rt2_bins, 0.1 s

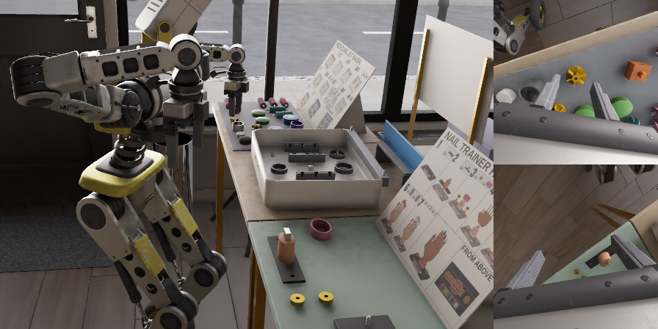R 295 -360 265, 0 0 -100, 0 100 0, 110. L 84 500 51, 0 -1 -100, 3 100 -1, 50. Base. Camera 765 -1352 740, -29 86 -42, 94 34 4

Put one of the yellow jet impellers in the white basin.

0 128 128 128 128 128 128 0 128 128 123 128 128 128 138 128 128 128
